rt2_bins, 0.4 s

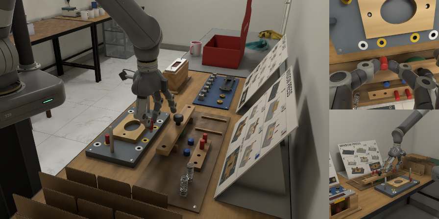R 432 285 911, 0 7 -100, -14 99 7, 11, tips 0 -18 175, 30 96 175, 0 16 178, -30 96 175. Base. Camera 960 -312 1364, -55 69 -46, 78 63 2

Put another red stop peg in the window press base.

0 113 125 105 128 128 136 255 128 128 128 128 128 128 128 128 128 128 128 128 128 128 128
